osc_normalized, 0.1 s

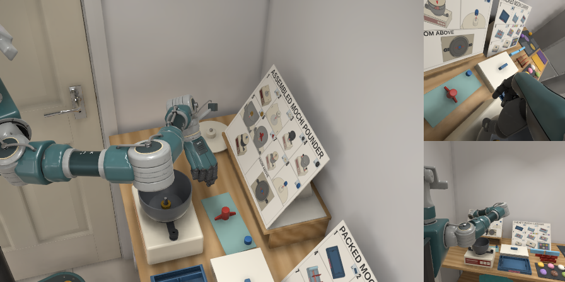R 529 -266 211, -8 3 -100, 13 -99 -4, 26, tips 15 18 124, 16 75 125, 6 43 74, -10 40 66, -22 39 60. Base. Camera -43 -1171 1449, 39 58 -71, 85 -53 3

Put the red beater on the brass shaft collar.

[0.065, -0.032, -0.120, 0.019, -0.032, -0.035, 0.47, 0.000, 0.000, 0.000, 0.000, 0.000, 0.000, 0.000, 0.000, 0.000, 0.000, 0.000, 0.000, 0.000, 0.000, 0.000, 0.000, 0.000, 0.000]
